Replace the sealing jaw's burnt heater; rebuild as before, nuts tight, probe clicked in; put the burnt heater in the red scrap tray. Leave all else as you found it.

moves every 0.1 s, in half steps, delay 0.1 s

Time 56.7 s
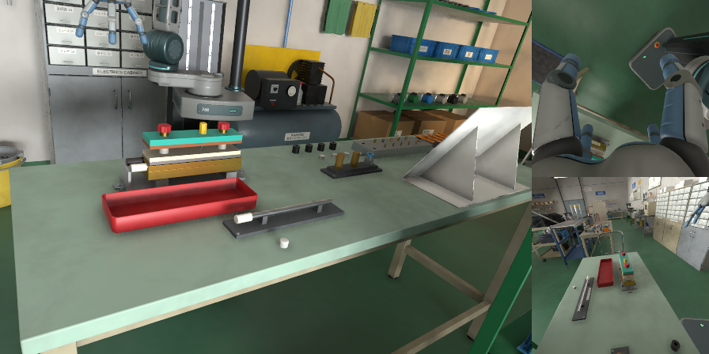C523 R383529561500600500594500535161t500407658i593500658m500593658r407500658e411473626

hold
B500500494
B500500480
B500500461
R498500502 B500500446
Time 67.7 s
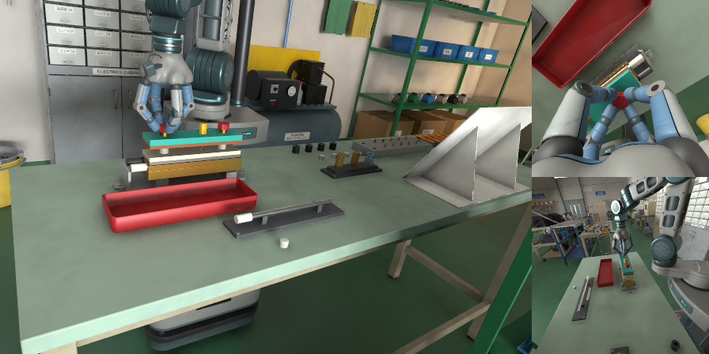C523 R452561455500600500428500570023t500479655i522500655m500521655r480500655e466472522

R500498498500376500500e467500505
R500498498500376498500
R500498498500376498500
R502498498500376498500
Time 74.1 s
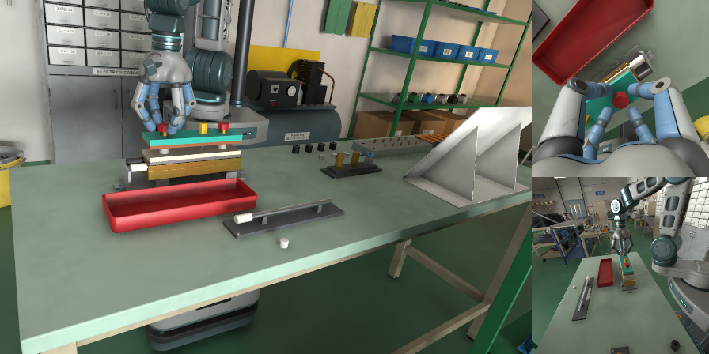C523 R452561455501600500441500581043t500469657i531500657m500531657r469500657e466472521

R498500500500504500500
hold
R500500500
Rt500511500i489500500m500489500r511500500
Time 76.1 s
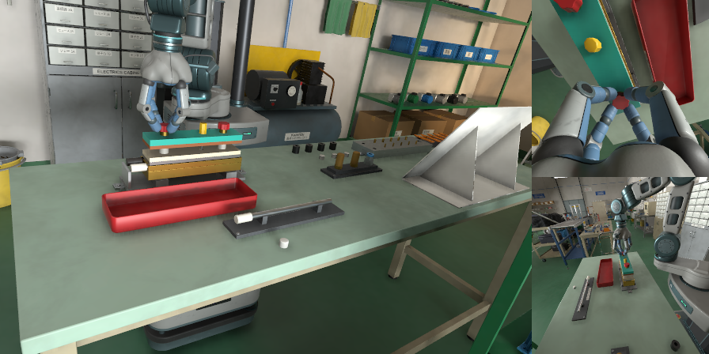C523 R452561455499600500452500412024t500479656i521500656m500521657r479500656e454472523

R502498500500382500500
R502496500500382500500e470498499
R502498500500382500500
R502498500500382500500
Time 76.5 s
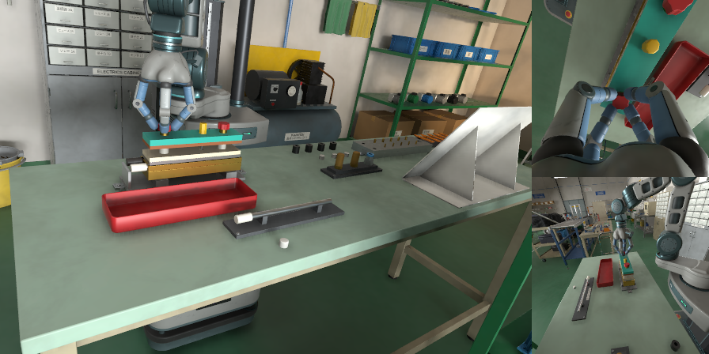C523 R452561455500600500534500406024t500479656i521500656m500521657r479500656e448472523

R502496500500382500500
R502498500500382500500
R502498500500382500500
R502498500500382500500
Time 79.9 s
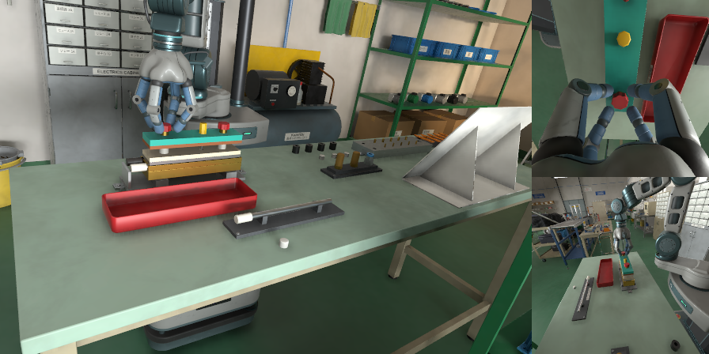C523 R452560455500600500475500403040t500471657i529500657m500529658r471500657e452472523

R500500500500620500500
R500500500500620500500
R500500500500620500500
R500498500500620500500
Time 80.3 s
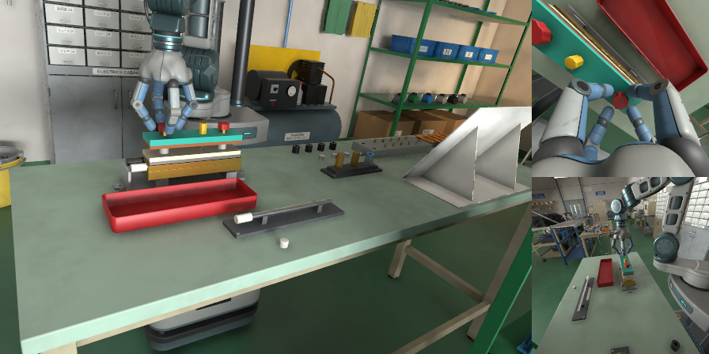C523 R452560455500600500410500457040t500471657i529500657m500529658r471500657e458472523

R500498500500620500500
R500500500500620500500e523502497
R500500500500620500500
R500500500500620500500
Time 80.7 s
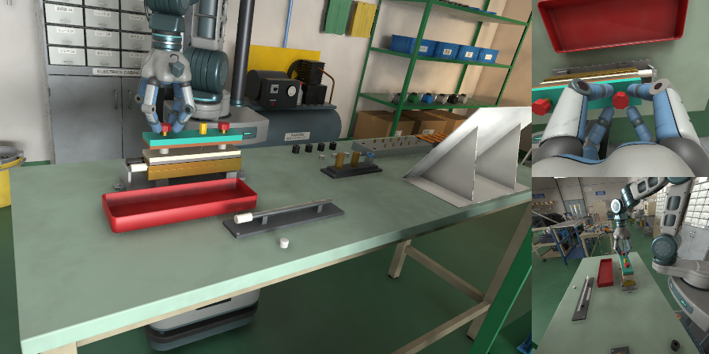C523 R452560455500600500409500541040t500471657i529500657m500529658r471500657e463472522

R502500500500614502500
R502500500500572502500
R500500500500528500500
hold
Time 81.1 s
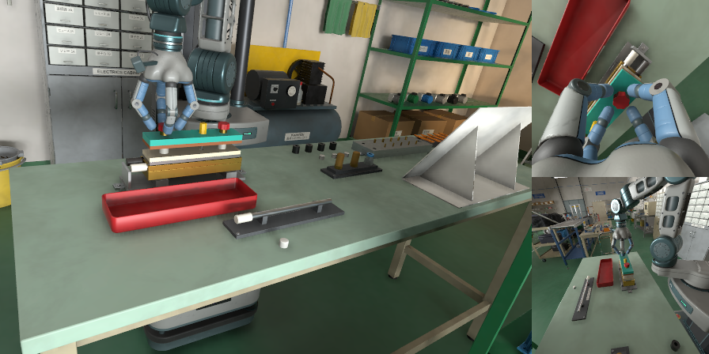C523 R452560455500600500460500592040t500471657i529500657m500529658r471500657e468472522

hold
hold
hold
hold
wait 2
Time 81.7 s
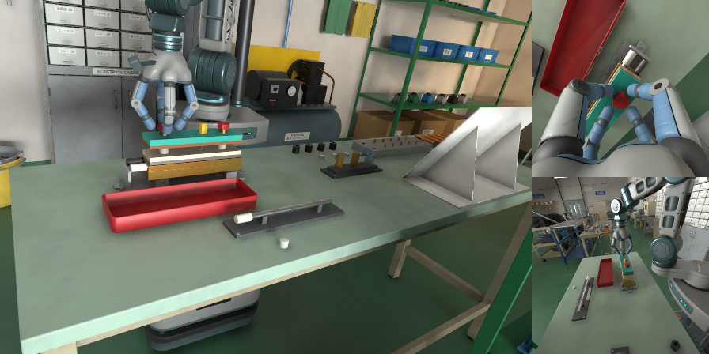C523 R452560455500600500462500593040t500471657i529500657m500529658r471500657e468472521

Rt500511500i489500500m500489500r511500500
Rt500504499i495500498m500494498r506500498
Rt500504500i496500500m500496500r504500500
R500502500500492500500r505500500
R500500500500452500500t500499500i501500500r503500500
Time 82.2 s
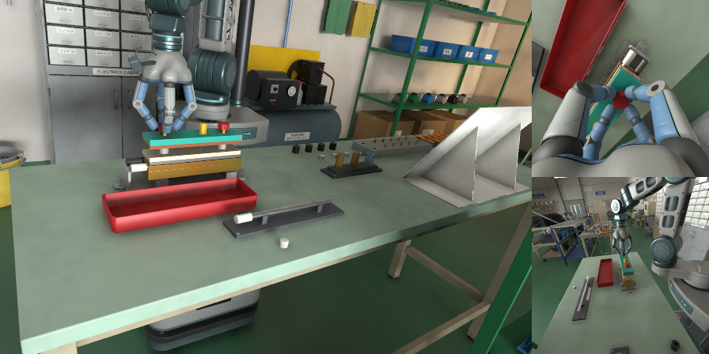C523 R452560455500600500462500593029t500476657i524500657m500524657r477500657e468472521

R500500500500408500500i501500500r504500500
R500500500500384500500t500505498i493500497m500493497r506500497e469500505
R498500500500380500500t500511496i485500494m500484493r514500493
R498500500500380500500t500515493i477500489m500477488r521500488
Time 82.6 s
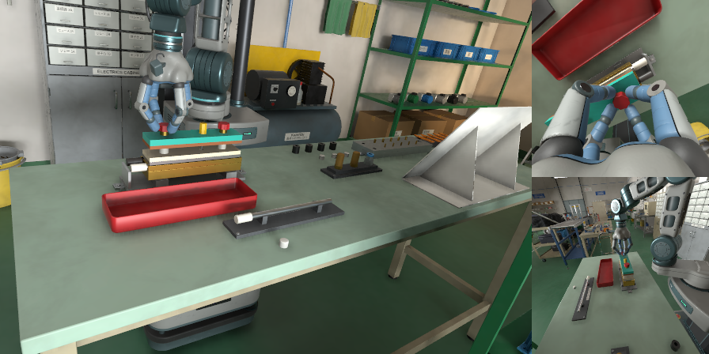C523 R452560455500600500419500559029t500476657i524500657m500524658r478500658e465472522

R500498500500380500500r521500488
R498498500500380500500
R498498498500380500500
R500498498500380498500
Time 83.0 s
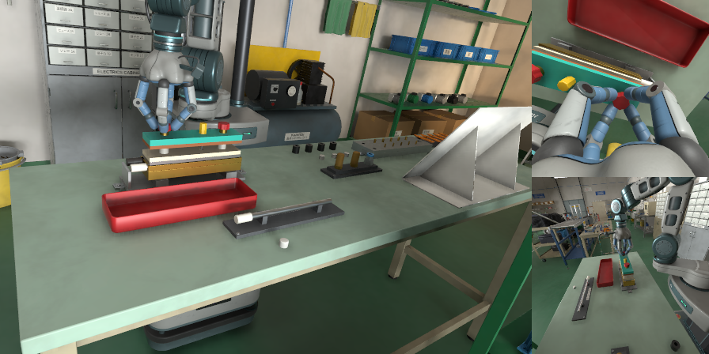C523 R452561455500600500403500477023t500480656i522500656m500522657r480500657e459472523

R500498498500378498500
R500498498500378500500e465500501
R500498498500380500500
R500498498500380500500
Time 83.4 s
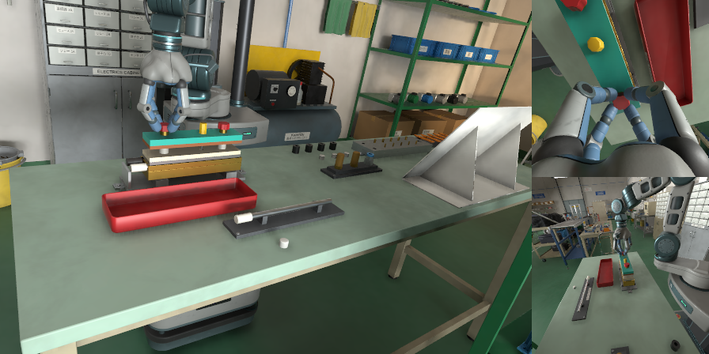C523 R452561455500600500455500411023t500480656i522500656m500522657r480500657e453472524

R502498498500378500500
R502498498500378500500
R502498498500378500500
R502498498500380500500
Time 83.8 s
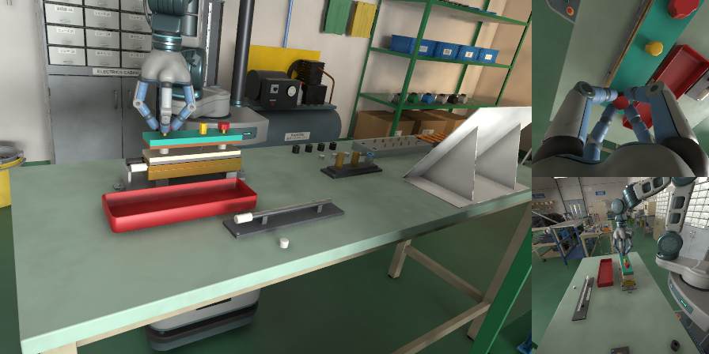C523 R451561455500600500539500408023t500480656i522500656m500522657r480500657e447472524

R502498498500380500500
R504498501500378500500
R504498501500378500500
R504498501502380500500
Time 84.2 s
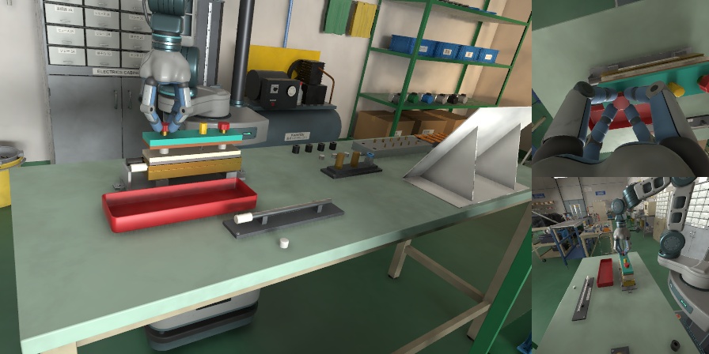C523 R451561455500600500595500470023t500480656i522500656m500522657r480500657e443472523

R504498501502380500500
R504498503500378500500
R502498502500378500500
R502498502500378500500
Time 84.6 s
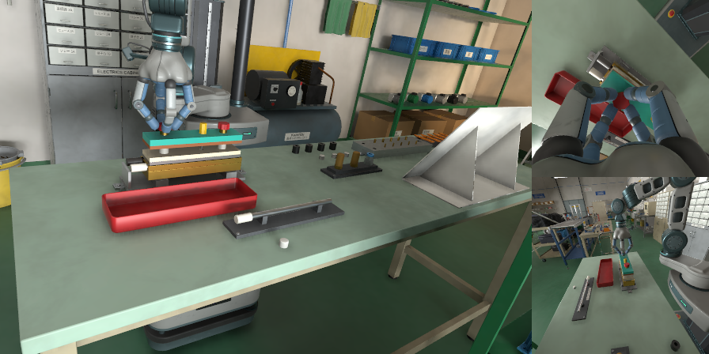C523 R452560455500600500584500554023t500480656i522500656m500522657r480500657e440472522

R502498502500388500500
R502498502500428498500
R502498502500472500500
R500498502500494500500
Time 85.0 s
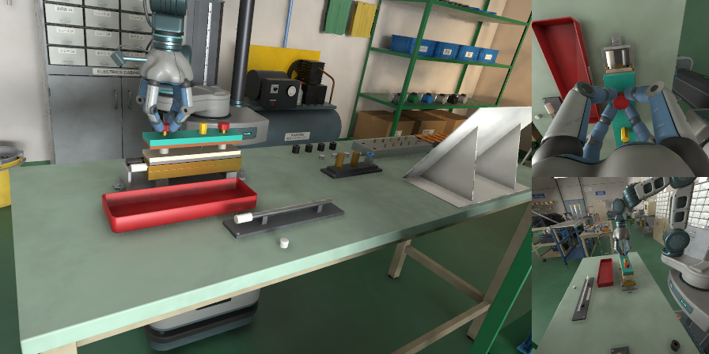C523 R452560455500600500526500596023t500480656i522500656m500522657r480500657e438472522

hold
hold
Rt500506497i489500495m500489495r510500495
R500498502500510500500t500499500i501500500m500499500r501500500
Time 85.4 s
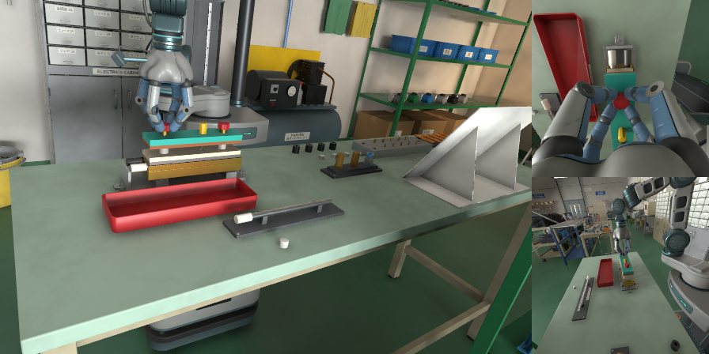C523 R452560455500600500524500597024t500480656i522500656m500522657r480500657e438472522

R500498502500550500500t500498500i502500500m500502500r498500500
R500498502500592500500t500496500i504500500m500504500r496500500
R500500502500616500500t500497500i504500500m500504500
R500500500500620500500t500498500r497500500e508500499
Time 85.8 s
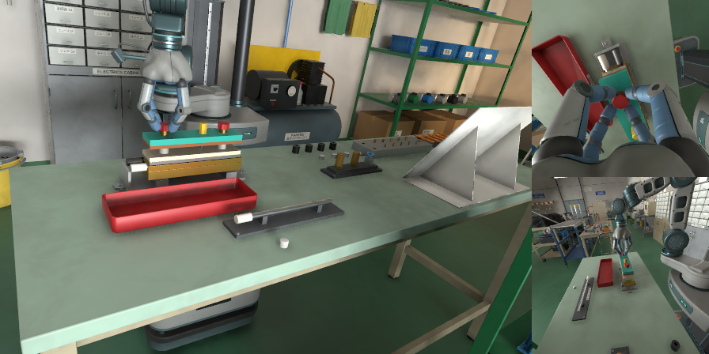C523 R452560455500600500563500578030t500476656i525500657m500525657r476500657e439472522

R500500500500620500500t500498500m500502500r496500500
R500500500500620500500t500497501m500502500
R502500500500622500500t500497501i501500500m500502500r497500500
R502500498500622500500
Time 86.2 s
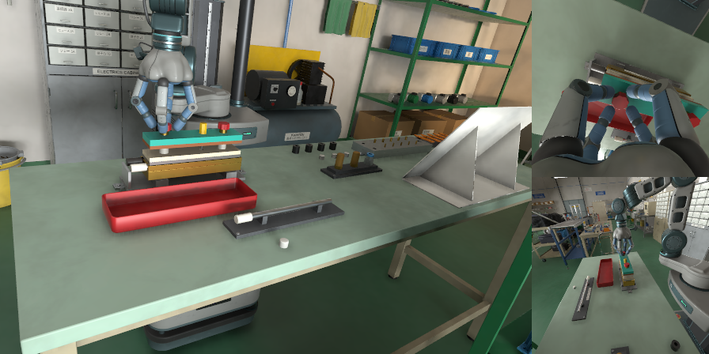C523 R452560455500600500600500502036t500473657i528500657m500528657r473500657e441472523

R500500500500620500500i502500500
R500500500500620500500t500499500
R500500500500620500500r499500500
R500500500500620500500
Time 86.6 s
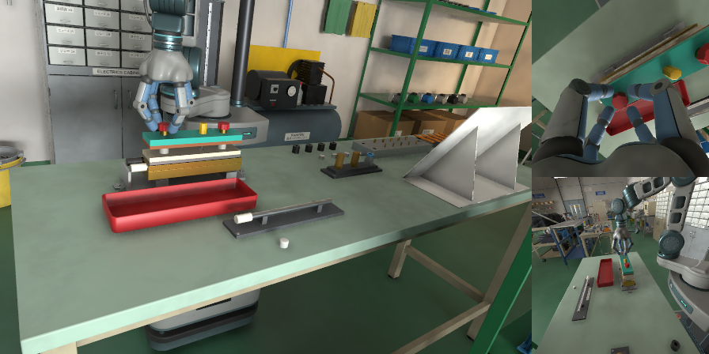C523 R452560455500600500566500425039t500471657i529500657m500529657r471500657e445472523

R500500500500620500500
R500500500500620500500e518500499
R500500500500620500500
R500500500500620500500
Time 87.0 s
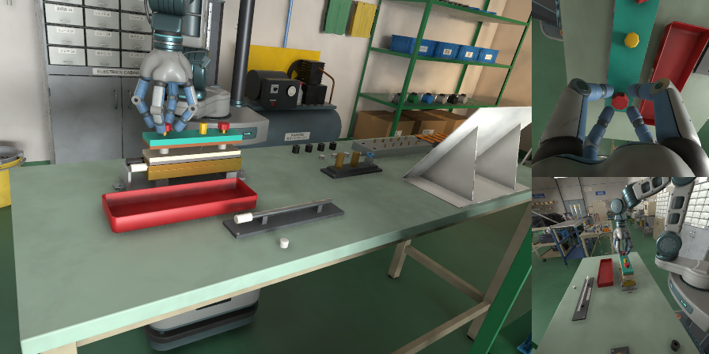C523 R452560455500600500485500401039t500471657i530500657m500529657r471500657e450472523

R502500500500620500500
R500500500500620500500
R498498500500620500500
R500498500500620500500
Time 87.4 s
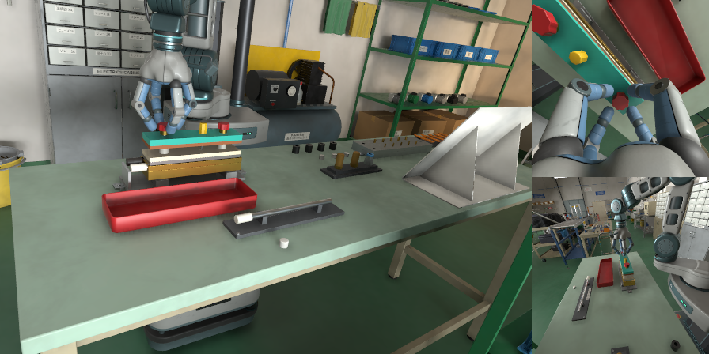C523 R452560455500600500415500447039t500471657i530500657m500529657r471500657e456472523

R502500500500620500500
R500500500500622500500e522500499
R500500500500622502500
R500500500500620502500
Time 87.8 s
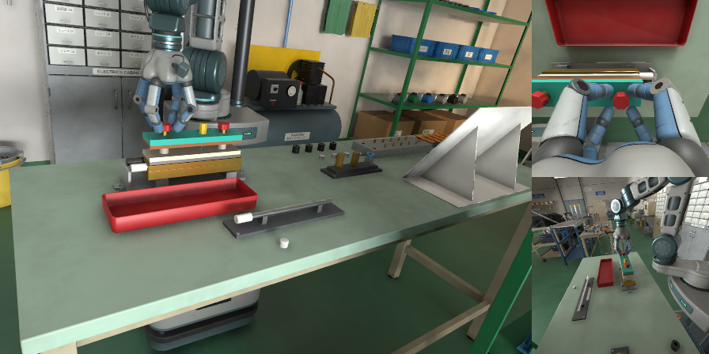C523 R452560455500600500405500532039t500471657i530500657m500529657r471500657e462472522

R502500500500620502500
R500500500500612500500
R498500500500572500500
hold
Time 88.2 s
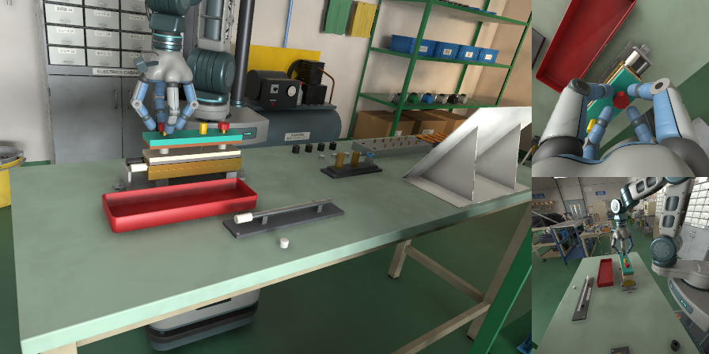C523 R452560455500600500457500590039t500471657i530500657m500529657r471500657e467472521

hold
hold
Rt500510500i490500500m500490500r511500500
hold
Rt500505500i495500500m500496500r505500500
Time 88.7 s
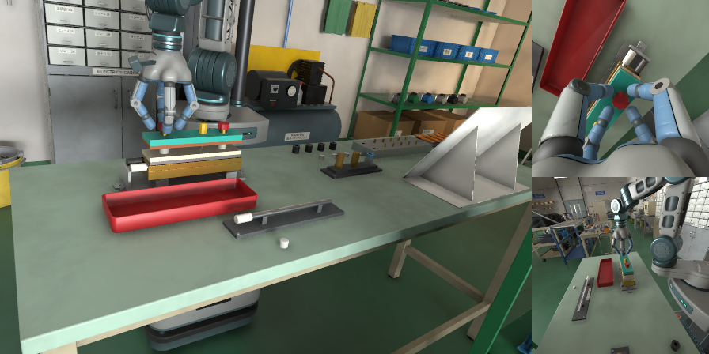C523 R452560455500600500462500592036t500473657i528500657m500528657r472500657e468472521

R500500500500492500500t500503498i495500498m500493497r505500497
R500500500500452500500t500508495i487500493m500485492r513500493
R500500500500408500500t500514493i479500489m500477488r521500489e477500507
R500498500500386500500
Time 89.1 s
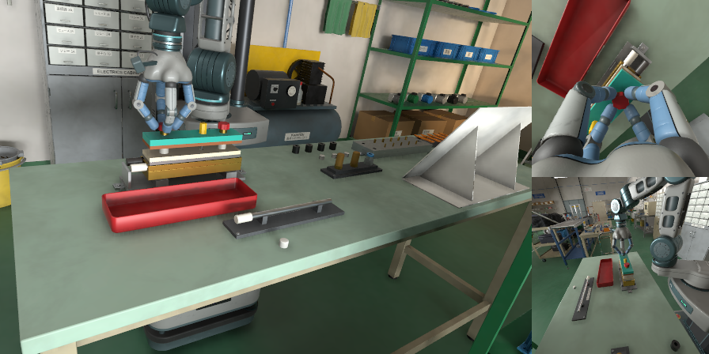C523 R452560455500600500450500586025t500478657i522500657m500522657r478500657e467472521

R500498500500380500500m500479489
R500498500500380500500t500512494
R500498500500380498500
R500498500500380498500
